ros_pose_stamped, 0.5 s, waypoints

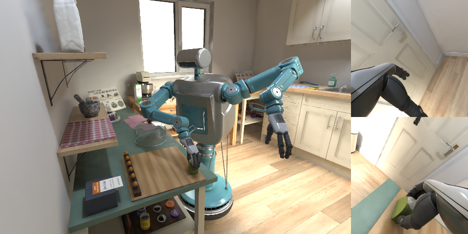R 447 192 51, 0 0 -100, 45 89 0, 46, tips 15 16 124, 24 77 125, 6 77 125. L 349 530 210, 0 0 -100, -73 -68 0, 96, tips 15 12 123, 21 -106 124, 4 -106 125. Base. Camera 1104 655 556, -72 -63 -30, -65 76 -2
right_pose: {position: {x: 0.4469, y: 0.1920, z: 0.0515}, orientation: {x: 0.230, y: 0.973, z: 0.000, w: 0.001}}
right_gripper: {position: 0.0458}
right_thumb: {thumb_x: 0.0152, thumb_y: 0.0165, thumb_z: 0.1239}
right_index: {index_x: 0.0239, index_y: 0.0774, index_z: 0.1248}
right_middle: {middle_x: 0.0061, middle_y: 0.0773, middle_z: 0.1249}
left_pose: {position: {x: 0.3492, y: 0.5304, z: 0.2103}, orientation: {x: 0.917, y: -0.398, z: -0.001, w: 0.000}}
left_gripper: {position: 0.0960}
left_thumb: {thumb_x: 0.0152, thumb_y: 0.0120, thumb_z: 0.1231}
left_index: {index_x: 0.0212, index_y: -0.1057, index_z: 0.1242}
left_middle: {middle_x: 0.0041, middle_y: -0.1062, middle_z: 0.1253}
base: {forward: 0.0000, left: 0.0000, turn_left: 0.000}

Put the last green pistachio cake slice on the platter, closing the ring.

right_pose: {position: {x: 0.4476, y: 0.1837, z: 0.0861}, orientation: {x: 0.238, y: 0.971, z: 0.000, w: 0.001}}
right_gripper: {position: 0.0278}
right_thumb: {thumb_x: 0.0161, thumb_y: 0.0269, thumb_z: 0.1231}
right_index: {index_x: 0.0229, index_y: 0.0709, index_z: 0.1248}
right_middle: {middle_x: 0.0061, middle_y: 0.0707, middle_z: 0.1239}
left_pose: {position: {x: 0.3493, y: 0.5306, z: 0.2104}, orientation: {x: 0.917, y: -0.398, z: -0.001, w: 0.000}}
